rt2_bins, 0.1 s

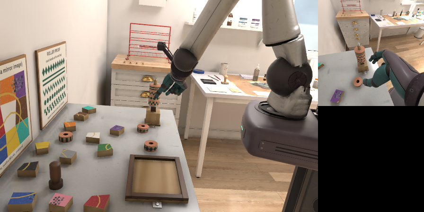R 462 -135 173, 55 -11 -83, -19 -98 0, 62, tips 15 9 125, 24 86 126, 7 85 125, -10 41 66, -21 39 59. Base. Camera 191 792 453, 27 -91 -33, -94 -32 9

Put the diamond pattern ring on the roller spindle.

0 126 143 118 128 129 128 91 128 128 128 128 128 128 128 128 128 128 128 128 128 128 128 128 128 128
